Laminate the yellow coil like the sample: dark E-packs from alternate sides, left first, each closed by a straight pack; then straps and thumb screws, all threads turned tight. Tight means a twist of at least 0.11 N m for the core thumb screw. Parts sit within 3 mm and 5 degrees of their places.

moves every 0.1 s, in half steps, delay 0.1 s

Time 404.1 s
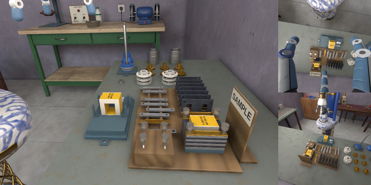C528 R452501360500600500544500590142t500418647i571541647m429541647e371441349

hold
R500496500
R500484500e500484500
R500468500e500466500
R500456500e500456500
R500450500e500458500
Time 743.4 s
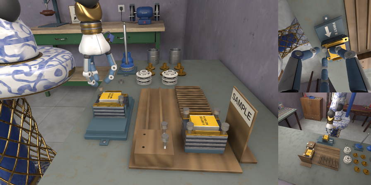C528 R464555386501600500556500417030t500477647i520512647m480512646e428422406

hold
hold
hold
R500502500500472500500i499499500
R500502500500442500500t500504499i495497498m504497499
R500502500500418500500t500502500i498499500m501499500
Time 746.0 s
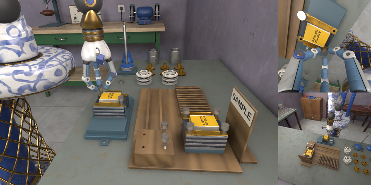C528 R464560386499600500400499509023t500480647i517510646m483510646e426426378

R500500500500478500500t500505500e496506481
Rt500505500i496498500m503498500
Ri497498500m503498500
R500500500t500503499i497498499m503498499
Rt500503498i496498498m503498498
Rt500504498i495497498m504498498
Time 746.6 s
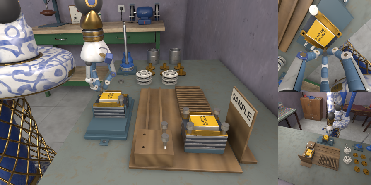C528 R464560386499600500400499492013t500487646i513507646m487507646e425427374

hold
R500500500
hold
R500500500500504500500
R500500500500522500500
R500500500500546500500
R500500500500576500500
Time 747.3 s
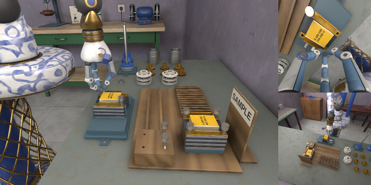C528 R464560386500600500400500510012t500487646i513506647m488508646e426427375

R500500500500602500500
R500500500499612502500i494498498m503496499
R500500500499616502500t500504498i493498497m503496498
R500500500500616500500
R500500500500614500500
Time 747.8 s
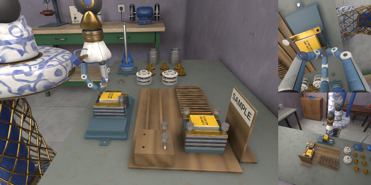C528 R464560386500600500449499586012t500487646i513506647m488508646e427425382

R502500501499614502500m503496498
R502500501499614502500
R502500501500616500500
R502500501500616500500
R502500501499614502500
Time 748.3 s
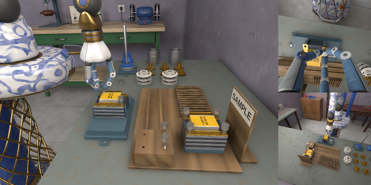C528 R464560386500600501554499584012t500486646i513506646m488507646e429424390

R502500501499614502500
R502500501500616500500
R502500501500616500500
R503500499499614502500
R502500501499614502500
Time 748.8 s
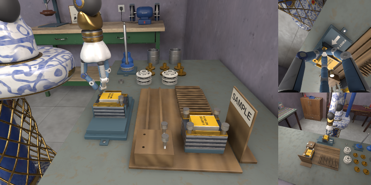C528 R464560386500600500600500491012t500486646i512506646m487506646e431424397

R502500501500616500500
R500500500500616500500
R500500500499614502500
R502500501499614502500
R502500501499616502500
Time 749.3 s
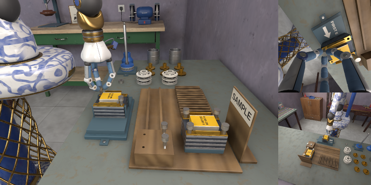C528 R464560386500600500537500407012t500486646i511506646m487507646e433425406

R500500500500616500500
R500502500500616500500
R500502500499616502500
R500500500499614502500
R500500500499616502500e511516547
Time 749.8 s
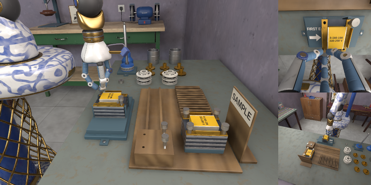C528 R464560386500600500434500425012t500487646i511507646m487508646e436427414

R499502502499616502500
R501502503499610502500t500503499i496498498m504497498
R502500501499586502500t500501500i498499500m501499500
R502500501500560500500t500499500i499500500m499500500
R499502502500532500500t500498500i500501500m498500500
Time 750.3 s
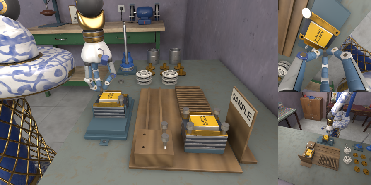C528 R465560386500600500401500516013t500487646i513507647m487509647e439432426

R499502502t500497500i500501499m498500500
Rt500497500i501502499m497501500
Rt500496500i502502499m497502500
Ri502502499m498501500
hold
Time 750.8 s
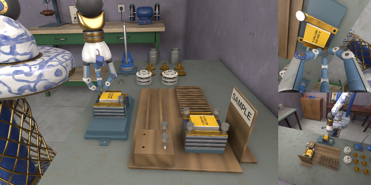C528 R465560386499600500402499520021t500482646i516509646m483510646e439432427

Rt500495500i504503500m497502500
hold
R500498500t500496500m497502500
hold
R501494498
R503484495
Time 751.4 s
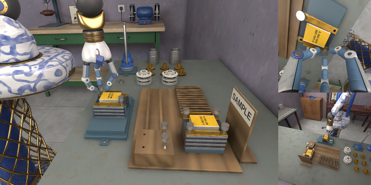C528 R465560386499600500402499519030t500477646i520512646m480512646e439432427

R514476485500502500500
R530474471500504500500
R550478453500504500500
R564488439500504500500
R573496428500506500500
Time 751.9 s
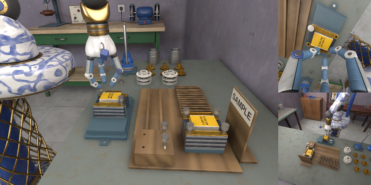C528 R471555379499600500402499521030t500477646i520512646m480512646e440433426

R577500425
R576502427501504498500
R576500427499506497500
R576500427499506497500
R578500428499506497500
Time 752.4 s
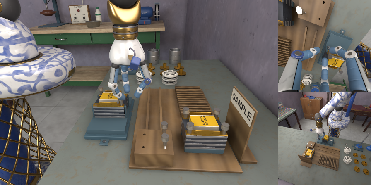C528 R494554357499600501404499527030t500477646i520512646m480512646e459448413

R574506431499506497500
R565514437499504497500
R548520452499504497500
R530520471
R515514488
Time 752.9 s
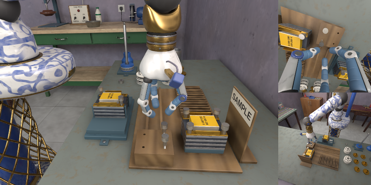C528 R510557341499600501405499531030t500477646i520512646m480512646e467462400

hold
hold
R500500500
hold
hold
hold
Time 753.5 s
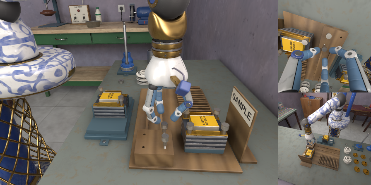C528 R511559340500600500405500531030t500477646i520512646m480512646e467463400

R500508500
R501518498
R501526498
R501528498t500502500i499499500m502499500
R500520500t500507500i494496500m507496500
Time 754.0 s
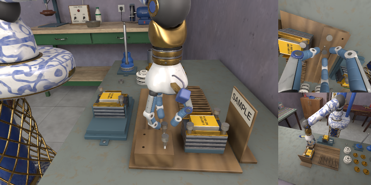C528 R511563340500600500405500531030t500477646i520512646m480512646e468465399

R500510500t500511500i491494500m510494500
R500504500498500499500t500501500i498499499m502498499
Rt500505498i493496497m507496497
Rt500503500i497498500m503498500
Rt500503501i498499501m502499501
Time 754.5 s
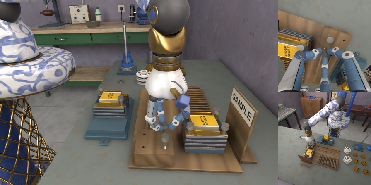C528 R512565340500600500405500531013t500485646i513507645m488507646e469466399

Rt500499500i501500500m499500500
Rt500502498i496498497m504497497
R500500500t500506496i492495494m509495494
R500494500i491495495
R500488500t500507497m509495495
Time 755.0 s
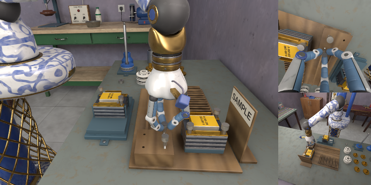C528 R512565340500600500405500531011t500486646i512507645m489506645e469466399

R500476500
R499464502500498500500
R494456510500490500500e490474515
R486456522500478500500e485466524
R474460542500458500500
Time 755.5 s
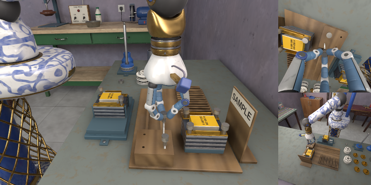C528 R510556342501600500403501523011t500486645i512507645m489507645e466459402

R463466559500442500500
R456474571500428500500
R452480576501422503500
R448480580501418503500
R448478580500418500500
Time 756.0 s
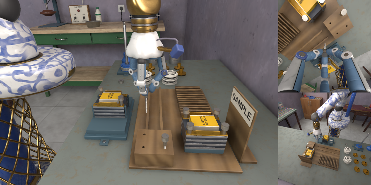C528 R498549362500600500410500457011t500486645i512507645m489506645e453441413

R451478578500420500500
R452480576501422503500
R457486570501430503500
R463490559502438501500
R476496539500458500500
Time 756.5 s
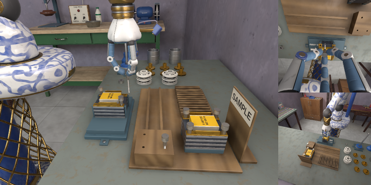C528 R486544381501600500458500409011t500486645i512507645m489506645e436427417

R486500522500478500500
R494502510502492501500
hold
hold
hold
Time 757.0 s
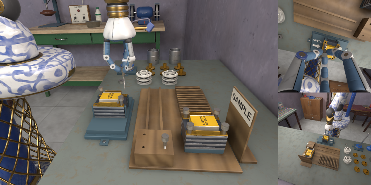C528 R484545384500600500468500405011t500486645i512507645m489506645e434426417

hold
R498508499
R497516498
R498518499
R498516499
R498514499
